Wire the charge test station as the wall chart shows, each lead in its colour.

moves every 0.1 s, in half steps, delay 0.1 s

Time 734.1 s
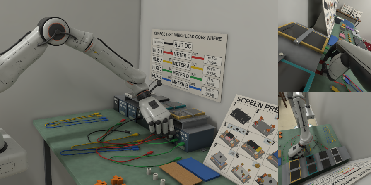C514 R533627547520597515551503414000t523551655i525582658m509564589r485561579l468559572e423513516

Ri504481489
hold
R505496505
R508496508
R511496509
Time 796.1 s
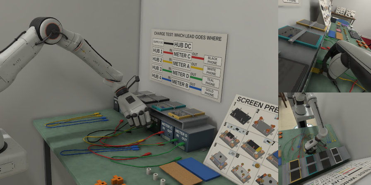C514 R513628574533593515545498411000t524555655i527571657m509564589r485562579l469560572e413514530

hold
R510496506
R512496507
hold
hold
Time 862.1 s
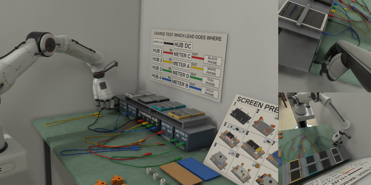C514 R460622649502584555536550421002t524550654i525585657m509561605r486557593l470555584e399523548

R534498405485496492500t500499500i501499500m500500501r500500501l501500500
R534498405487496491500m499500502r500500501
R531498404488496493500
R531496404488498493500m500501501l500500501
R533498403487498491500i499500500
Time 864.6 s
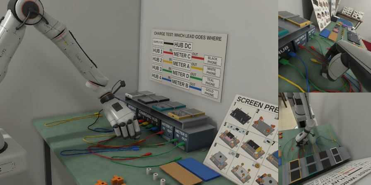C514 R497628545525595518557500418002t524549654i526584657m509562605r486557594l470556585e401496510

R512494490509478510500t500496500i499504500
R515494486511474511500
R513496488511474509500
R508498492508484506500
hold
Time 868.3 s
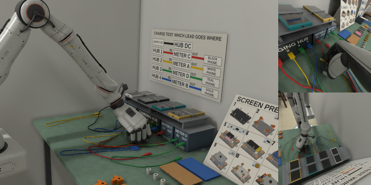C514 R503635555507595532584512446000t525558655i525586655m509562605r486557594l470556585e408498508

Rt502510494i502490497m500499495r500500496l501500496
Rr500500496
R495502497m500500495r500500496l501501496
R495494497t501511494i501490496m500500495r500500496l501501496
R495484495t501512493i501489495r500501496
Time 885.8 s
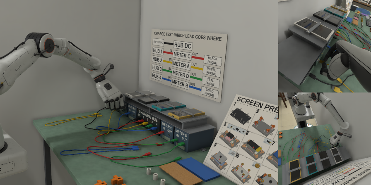C514 R472627643514593535564519426000t525553655i526579658m510564589r486561580l468559572e398529552

hold
R506494500
R506496498
R506498498
R504500501
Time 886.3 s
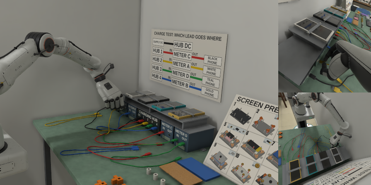C514 R473627642514592536565519426000t524553655i526579658m510564589r486561580l468559572e398529552

hold
R503498503
hold
R503496503
R503494503
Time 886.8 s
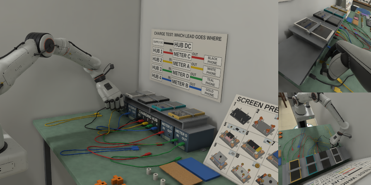C514 R473627643514592535564519426000t524553656i526579658m510564589r486561580l468559572e398529552

R503492503
hold
R504492501
hold
R504496501
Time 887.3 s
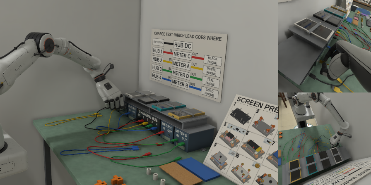C514 R473627643514592536564519426000t524553655i526579658m510564589r486561580l468559572e398529552

hold
hold
hold
R503498497
R500498494
R498498492
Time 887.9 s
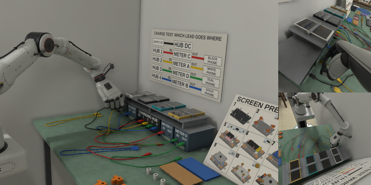C514 R473627643514592536565519426000t524553656i526579658m510564589r486561580l468559572e398529552

R495498491
hold
Rt503518490i503483489r499501499
Rt502514493i502486492l501501500
Ri500486491
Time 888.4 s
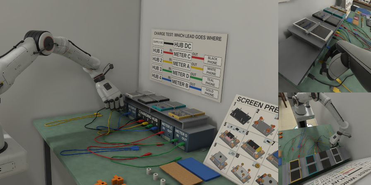C514 R472627641514592536565519426000t526553655i533578658m510564589r485561579l468559572e398527551

Rt503514492i497485490
R499498498500504500500t504517491
R498498499502510499500i501484490
R498498499502510499500
hold
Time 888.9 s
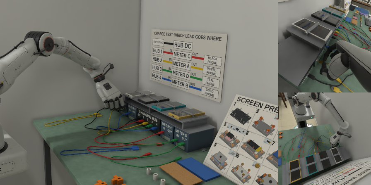C514 R472627642515592536562519424000t525552656i529579657m510564589r485561579l468560572e398528552

Rt504520489i504483490
hold
Rt503518490i503485491
Rt502513493i502489494m500500499r500501499l500500499
Rt502511494i502492495
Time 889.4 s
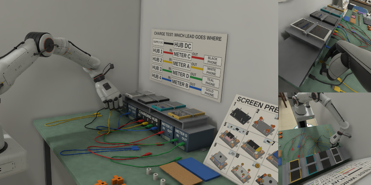C514 R472627642516592536561519423000t525552656i526579657m510564589r485561579l468560572e398529552

R499498498502498499500r500500499l501500500
R499498498501494496500m500500501
R498496499502492493500
R496494501504492493500i501490495r500500501
R498494501502494493500t502513493i502489494
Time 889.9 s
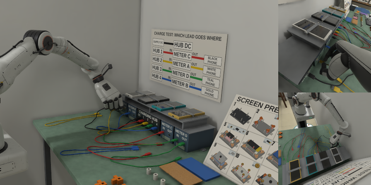C514 R472627642517591538565518426000t526552656i526579657m510564589r485562579l469560571e397527551

Rt502515492i502487493
Rt502517491i503485492
Rr500500499
Rt502512493i502490495m500500499
Rt501511494i501491495
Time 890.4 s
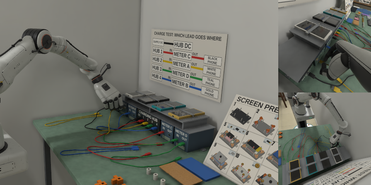C514 R472627642519591538566517427000t525552656i526579657m510564589r486562579l469560572e396525551

hold
Rm500500501
hold
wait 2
R502496499499500498500
hold
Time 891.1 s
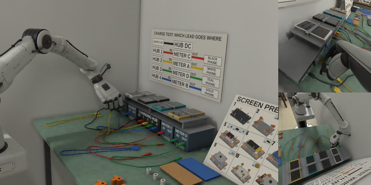C514 R472627642519591538566517427000t525552656i526579657m510564589r486562579l469560572e396525551

R504496501
R507496502
R507498502t502512493i502489494
Rt502514492i502487493
Rt503516491i503486492
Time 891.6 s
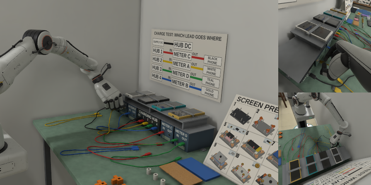C514 R473626643519591538566516427000t524552656i526579657m510564589r486562579l469560572e396527551

Rt503518491i503484491
Rt504520490i504482490
Rt504521489i504482489
hold
hold
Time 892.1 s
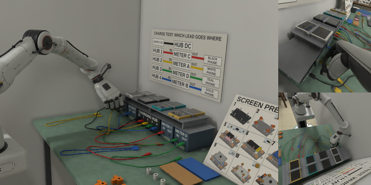C514 R473626643519591538567516427000t524552656i526579658m510564589r486562579l469560572e396527551

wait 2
R505496503
R508496506
R510496507
R511496509
hold
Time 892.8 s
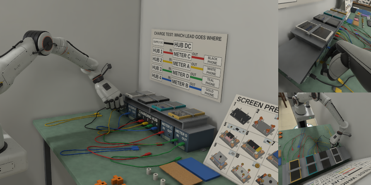C514 R473626643519591537566516427000t522552656i526580658m510564589r486562579l469560572e397528552

hold
hold
hold
hold
hold
hold
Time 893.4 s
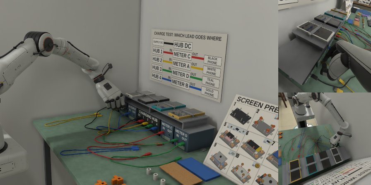C514 R474626644519591538566516427000t524552656i526580658m510564589r486562579l469560572e397528552

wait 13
R499498498
R498498494
R490500486
R483500476498498501500
R480506464496490499500
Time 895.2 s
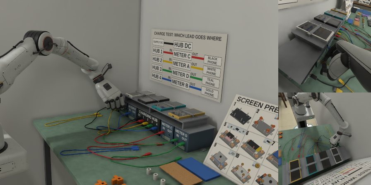C514 R473627642519591538567516427000t524552656i526580658m510564589r486562579l469560572e396525550

R479512456493484498500
R476516453491480496500
R474514453490480494500
R475514457490480494500
R480512464493482496500
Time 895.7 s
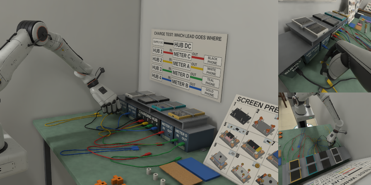C514 R467630632517592535577510437000t524552656i526580658m510564589r486562579l469560572e393516545

R487514477496490499500
R492516488498496499500t504516491i503486492
Rt501506498i501495498
R499502496t500499500i499500500
Rt499498500i499502500
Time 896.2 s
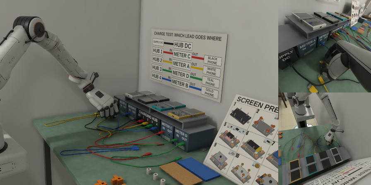C514 R464634627516593533583505444000t524553656i527580658m510564589r486562579l469560572e392513543

Rt500497500
Rt500497500i500504500m500500501r500500501l500500501
Rt500496499i499505499m500499507r500499502l500499502
Rt500498499m499499508r500497509l500498506
Ri499502499m499500508r500498505l502497509
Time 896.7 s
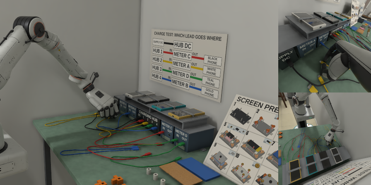C514 R464634627516593532583505444004t524549656i526584657m510564591r486561580l468560573e392513543

Rm500499505r500498509l501498504
Ri500499500m500501505r500498507l502497505
Rm500500503l501498504
Rm500500503r500500503
Rm500500503
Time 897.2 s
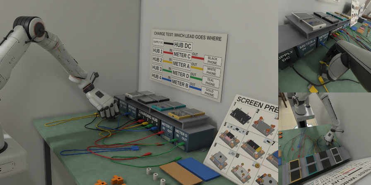C514 R464634627516593532583505444006t524548655i525586657m509563601r486557592l470555582e392513543

Rm500500503r500500501l500501501
R499498496500502500500m500499503l500501501
R494498493499510502500t501503499i501497499m500499501r500500499l500501500
R489498489497518503500t500502500i500499500m500499501r499500500l500500501
R484500488495522504500t500502499i500498499r500500499l501500500
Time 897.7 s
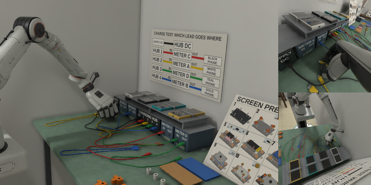C514 R463634626517594531580506440003t524549655i526584657m509562605r486557593l469556584e391514543

R485500490495522505500t500499500i499500500r500500501
R489504491497516503500t500499500
R496508493498510501500
hold
hold
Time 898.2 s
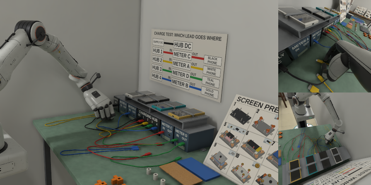C514 R460636624519595525569505428003t524549655i525584656m509561605r486557594l470555584e391518547

hold
Rt500505500i500495500
hold
Rt500505500
Rt500504500i500495500
Ri500495500
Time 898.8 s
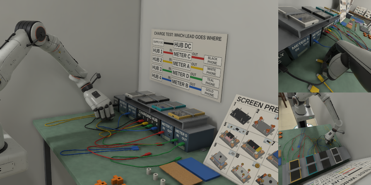C514 R460636624519595525570505428000t524554655i526579657m509561605r486557594l470555584e391518547

Rt500503500i500495500
R499492496t500499500i501495499
R497482497i501495499
R496472495t500500499i500499499
R496468495t501508496i501494496m500501498r500500498l500500499
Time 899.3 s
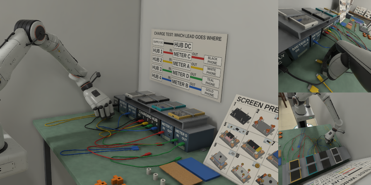C514 R460634624519595525570505428000t524554655i527573657m509561605r486557594l470555584e391517546

R496472495t502515493i502488493m500500496r500500496l500500496
Rt503519491i504484490m500500495r500500496l501500496
Rt503518491m500500495r500500496l501501496
Ri504484490m500500495r500500496l501501496
Rt502513493i502488493m500500496r500500496
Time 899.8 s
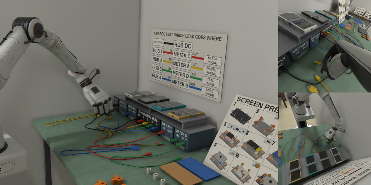C514 R459630623519595525570505428000t524558654i527572656m510562599r486557589l470556580e390514544

Rt502511494i502491494r500500498
Rt501502497i500500497m499500503r500500502l501500502
Rt499492500i495511500m499500508r499501505l500500504
Rt499488501i497513501m499500509r500500506l500500505
Ri498511502m500500503r500501504l500500504
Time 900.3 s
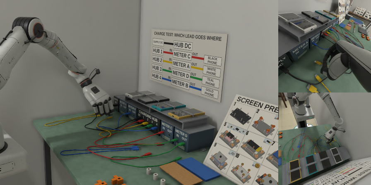C514 R460630623519595525570505428000t524552653i527581656m509562604r486557591l470556581e390514544

Rt500495501m500500502r500500503
R502506501496498501500l500499502
R506522507488494501500t501501500
R506532507487494499500
R503528503494496500500
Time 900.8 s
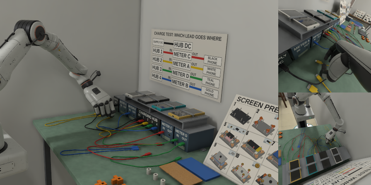C514 R460633624517596520571502430006t524547654i526587657m509562605r486557594l470555584e391517547

R499514498t500501500
hold
hold
Rt500503499i500498499m500500499r500500499l501500499
Rt501507497i501494497m500500495r500500496l501501496
R501500498t500505498i500495497
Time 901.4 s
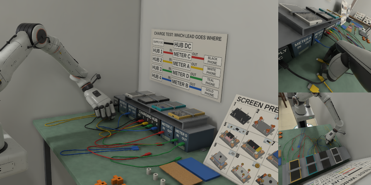C514 R460636624517597519572500431004t525549654i526586656m509562605r486557594l470555584e391520549

Rt500505498i500495498m500500495r500500496l501501496
Rt499497503i499502503m500500504r500500503l500499504
R499498498t500500503i500500503
Rt500501502i500499502
Rt500503501i500496501m500501502
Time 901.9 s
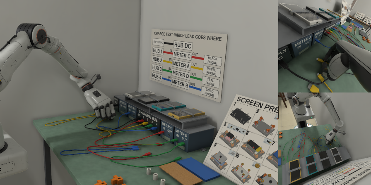C514 R460636624517597519572501431000t525554654i526582656m509561604r486557593l470555584e391520549

Rt500504500i500495500
Ri500495500
Rt500498500i501495500
Ri501495500
Ri501495500
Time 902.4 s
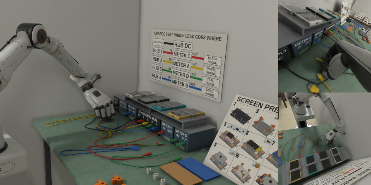C514 R461636624517597519572501431000t525557654i526577657m509562605r486557594l470555585e391520549

Ri500496500
Rt500502500i500498499
Rt500510496i501492495m500500497r500500497l501501497
Rt502517492i503486490m500499495r500500496l501501496
Rt502518491i504483489r500500496
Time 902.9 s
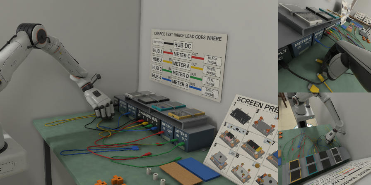C514 R461636624517597519572501431000t525555654i527573657m509562605r486557593l470555584e391520549

Rt502518491m500500495r500500496l501501496
Rm500500495r500500496
R499494496r500500496l501501497
R499486496m500500496r500501496l500501497
R499474496503500497500t502516492i503484490m500500496r500501496l500501497
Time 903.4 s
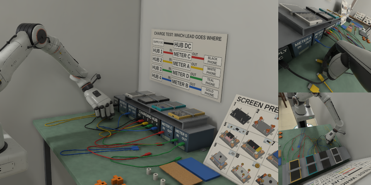C514 R460636624517597519572501431000t525556654i527573657m509561596r486557586l470557578e391519548

R496466493507500494500t501512494i502488493m500500496r499501496l500501497
R493470491507500494500t501508496i502491495m500500496r499501496l500501497
Rm500501496l500501497
Rr500502498
Rm500502498
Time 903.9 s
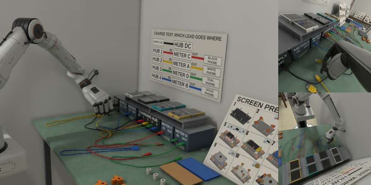C514 R460630623521595523572501431000t525556655i527574657m509562590r486558580l469559573e389515545

Rr500502499
R503488503502502501500m500501500r499502499
R510472514503506503500
R514468521506512507500
R513478523510518512500
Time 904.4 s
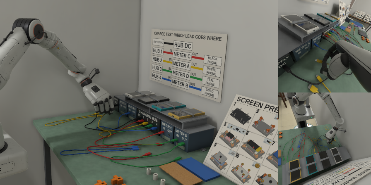C514 R461627625520595523571502429000t525556655i527574657m509564589r486561579l469559572e390515546

R510490520514520513500t500511495i501489493
R507496519516522512500t501512494i502487492
R507498519516522512500t502514493i503486491
R510500520514520513500t502516492i503484490
R513504523513516509500t502518490i504483488
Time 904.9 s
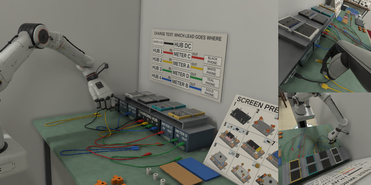C514 R463625632515594531554518418000t525556655i527573657m509564589r485561579l469559572e394521548

R517508531508510506500t502519490i504482488
R518508528505504503500
R520510519
R515506510502500499500
hold
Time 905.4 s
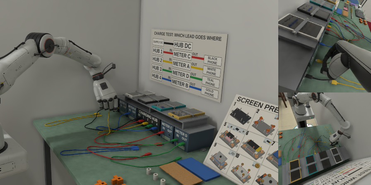C514 R467627639513593535546526415000t525557655i527574657m509564589r485561579l469559572e398530553

Rt502515492i503485490
Rt501510494i502489493m500501499r500501499l500501499
Rt501508495i502490494
hold
Rt501509496m500499500l501499501
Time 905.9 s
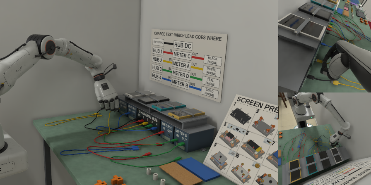C514 R468628640513593535546526415000t525556655i526574657m509565588r486562579l468560571e399531553

Rm500499501
hold
hold
hold
hold
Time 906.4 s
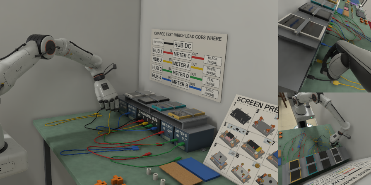C514 R468628640513593535546526415000t525556655i527574657m509564589r486562579l469559572e399531553

hold
hold
Rr500500501
hold
hold
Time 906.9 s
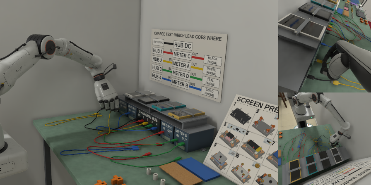C514 R468628640513593535546526415000t525556655i527574657m509564589r486562579l469559572e399531553

hold
Rr500500499
hold
hold
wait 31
R502498501499500502500
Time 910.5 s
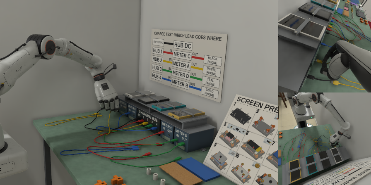C514 R468628640513593535546526415000t525556655i527574657m509564589r486561579l469559572e399531553

R505498503497500505500
hold
hold
R498498499
hold
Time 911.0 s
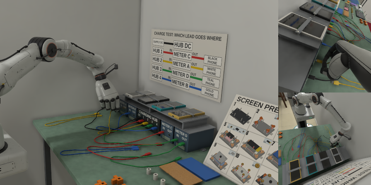C514 R469628641511593534545526415000t525556655i527574657m509564589r486561579l469559572e400534554

hold
hold
hold
hold
hold
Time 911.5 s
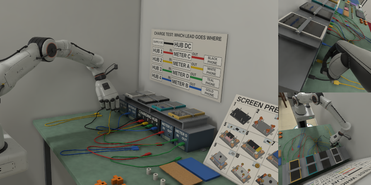C514 R469628641511593534545526415000t525556655i527574657m509564589r486561579l469559572e400534554

hold
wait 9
R501498498
R503498497
R506498498
R506496500
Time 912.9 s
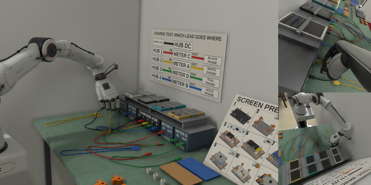C514 R469628641511593534545526415000t525556655i527574657m509564589r486561579l469559572e400535554

R504496501t501510495
R506496500t501512494i502488493
Rt502514493i503486491
R504496501t502515492i503484490
Rt503517491i504483489
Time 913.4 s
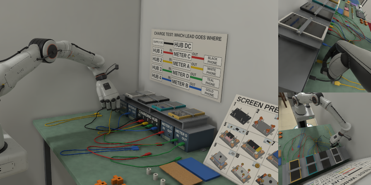C514 R470628641511593534545526415000t524556655i526574657m509564589r486561579l469559572e401535554

Rt503519490i504481488
hold
hold
Ri504481487
R504496501500496500500t503519489
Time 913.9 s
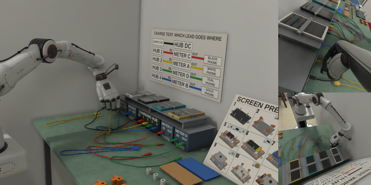C514 R470628641511593534545526415000t525557655i527574658m509564589r486561579l469559572e401536554

R505496503
R507494502502496499500
R507494502502496499500
hold
hold
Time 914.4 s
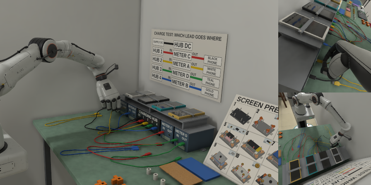C514 R470628642510593535548526416000t525557655i527574657m509564589r486561579l469559572e401535554

R507496502
R509494504
hold
hold
R509494502
